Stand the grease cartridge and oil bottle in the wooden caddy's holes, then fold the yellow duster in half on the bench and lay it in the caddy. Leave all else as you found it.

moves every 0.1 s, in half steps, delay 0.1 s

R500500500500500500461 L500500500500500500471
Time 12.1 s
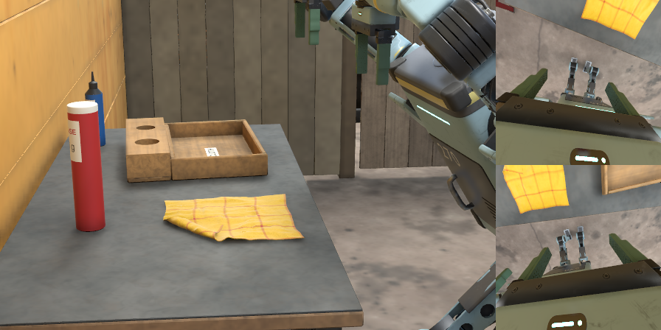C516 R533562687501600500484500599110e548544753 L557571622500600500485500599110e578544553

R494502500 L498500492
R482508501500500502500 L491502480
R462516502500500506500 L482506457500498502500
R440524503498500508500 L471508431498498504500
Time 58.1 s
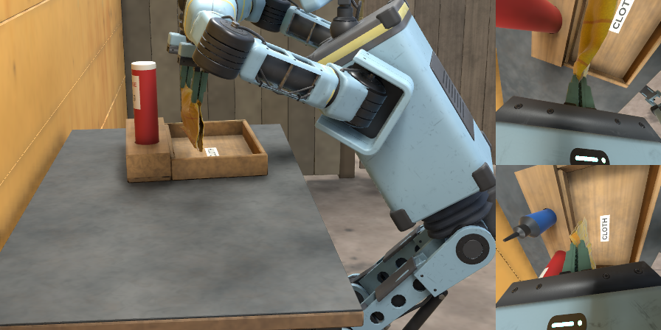C516 R462602768484599496597516518002e519560829 L471602723483598497597518517003e487560648

B501498487
hold
hold
hold
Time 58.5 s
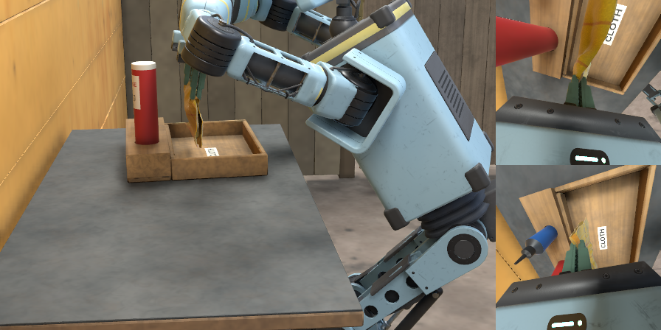C516 R464602776484599497598516513002e524560834 L470602731482598498598518512003e483560655

hold
hold
hold
hold
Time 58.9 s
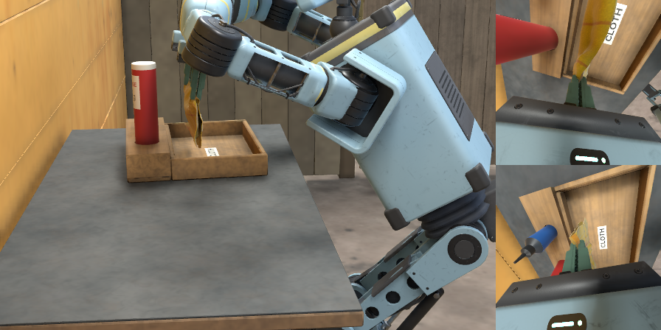C516 R464602775484599498598516513002e524560834 L470602730482598498598518512003e483560654

hold
hold
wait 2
R494510498500500504500 L494508500500500504500
R488522499498500510500 L486520499498500510500
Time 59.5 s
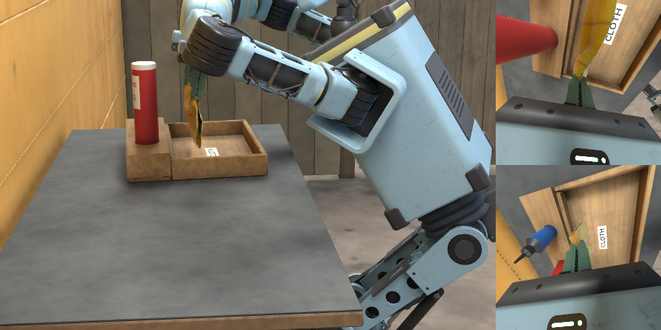C516 R464602776484599497598516513002e524560834 L470602730482598498598518512003e483560654

R478538499497500518500 L476538497497500518500
R474546499497502522500 L474546497497502522500
R492546500 L492544500
R516540501500500502500 L516538503500500500500
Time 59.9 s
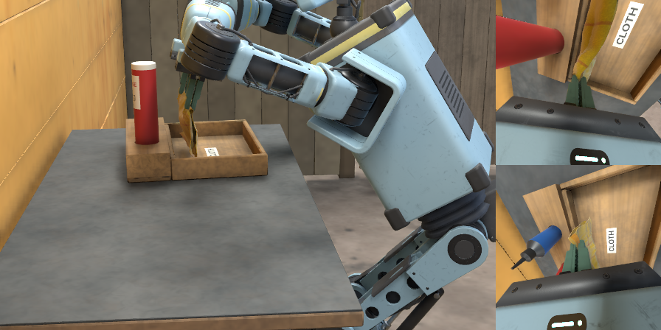C516 R460609775473596496595528512002e524564837 L466609730471596496595529511003e482562654

R538536506502500490500 L538536506502500490500
R554536507501500482500 L554538507501500482500e494510504
R558538507501500478500 L558538507503500478500e496508502
R556540507503500478500 L558540507503500478500e494514500
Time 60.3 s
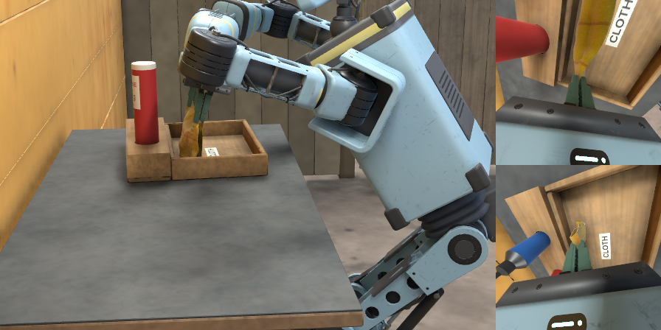C516 R467617776477597497597523512002e524567841 L473617731476597497596524512003e481565655

R552542506503500480500 L552542506503500480500e492520504
R546544506503500484500 L544542506501500484500e490522504
R538546506501500488500 L538544506501500488500
R534546506502500490500 L534548504502500490500
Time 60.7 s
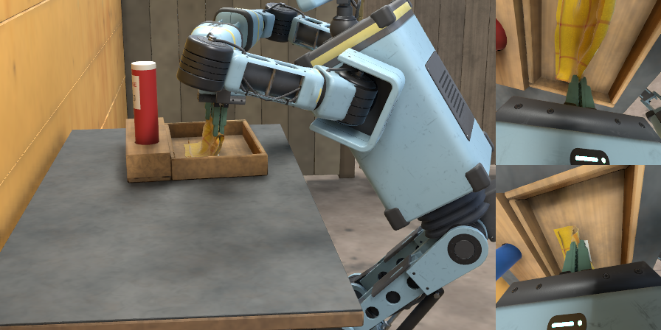C516 R478626778491600499599509513002e525571843 L484626732491600499599509512003e479569656

R530546505502500490500 L530548505502500490500
R528548503502500490500 L530548503502500492500
R522540503 L522538503502500494500
R518528503500500496500e500506502 L518528501502500494500
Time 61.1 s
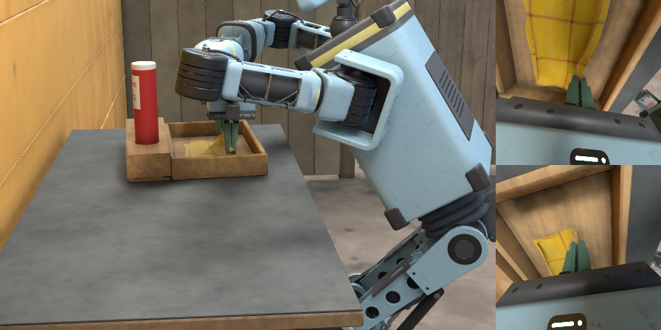C516 R485637779499600500599501513002e524576845 L491636733498600500599502512003e477575657

R512514501500500496500 L512514501
R506504500500500498528 L506504500500500500528
hold
hold
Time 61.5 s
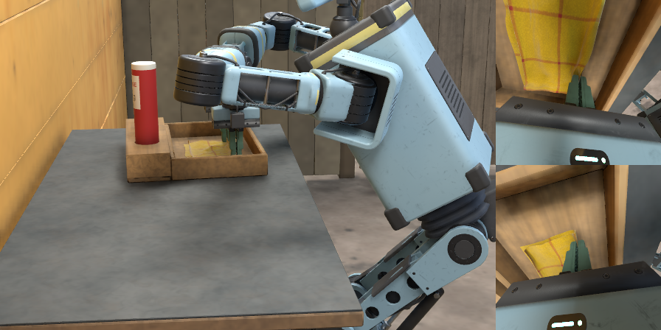C516 R488640779501600500599499513004e525577846 L494640733500600500599500512003e476577658

hold
R500500500
hold
hold
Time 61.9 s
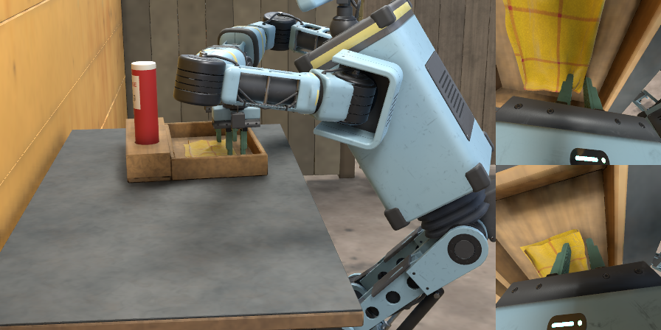C516 R488640779501600500599499513030e525577846 L494640733500600500599500512028e476577658

hold
R500498500
R500490500 L498492500
R498478500 L498480500
R496460500 L496460500
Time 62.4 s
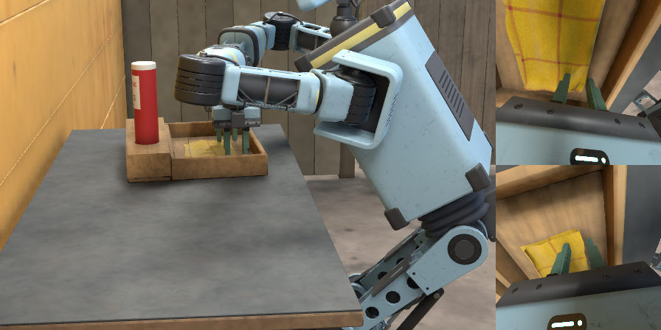C516 R488640779501600500599499513030e525576846 L494640733500600500599500512031e476577658

R494442498500500500540 L494442500500500500539
R492426498 L492424498e514458493
R488416497 L490416498e516452493
R490420498 L488420499
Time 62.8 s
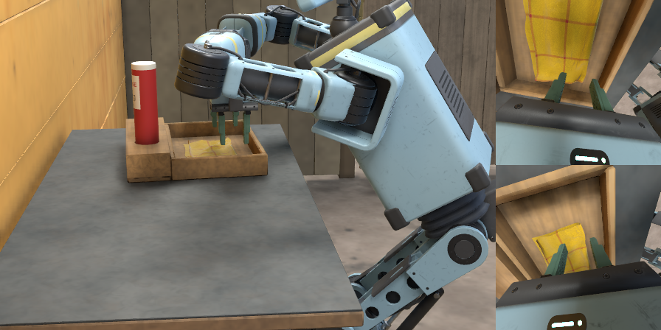C516 R486628779501600500599499513051e526571845 L493628733500600500599500512053e478571656

R490434498 L490434498
R492454498 L492454498
R494472500 L494472500
R498486500 L498488500
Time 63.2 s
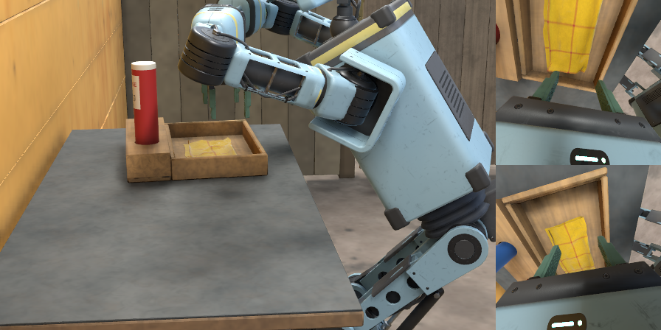C516 R484613779501600500599499513070e526564843 L491613733500600500599500512070e481564656

hold
hold
hold
hold
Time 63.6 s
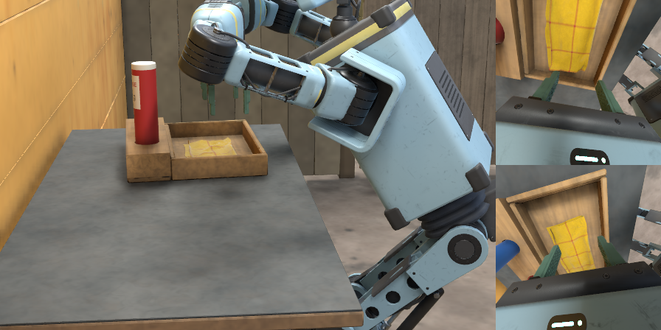C516 R484611778501600500599499513070e527564842 L491612733500600500599500512070e481564656

hold
hold
hold
hold
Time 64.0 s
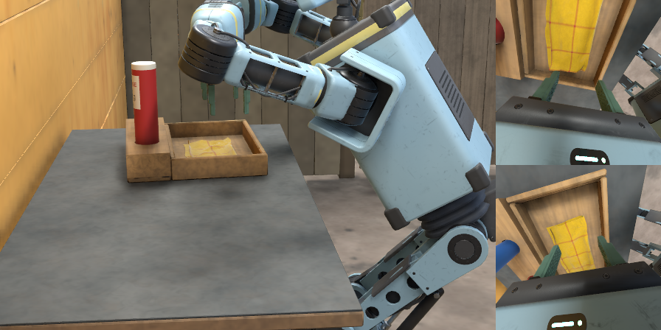C516 R484612778501600500599499513070e527564842 L491612733500600500599500512070e481564656

hold
hold
hold
hold
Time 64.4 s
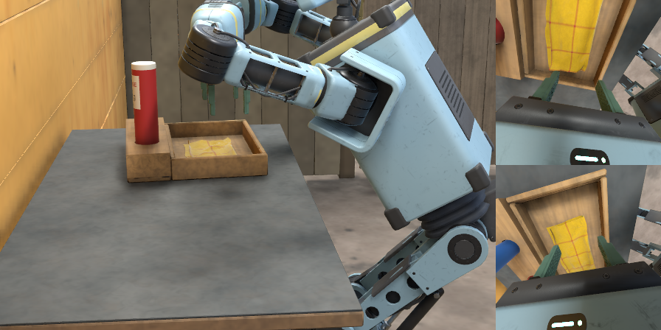C516 R484612778501600500599499513070e527564842 L491612733500600500599500512070e481564656

done
